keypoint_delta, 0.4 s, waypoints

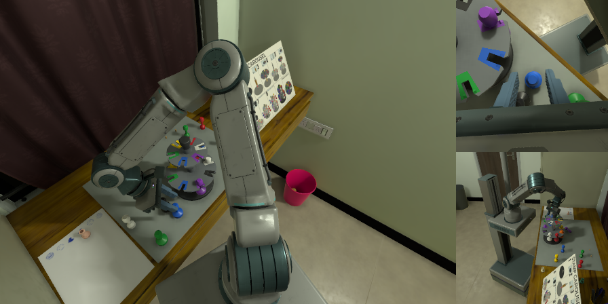R -174 602 320, 50 86 8, 17 0 -99, 38. Base. Camera 696, 0 75 66, 100 0 0

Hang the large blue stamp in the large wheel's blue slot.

R499523500 B500500500
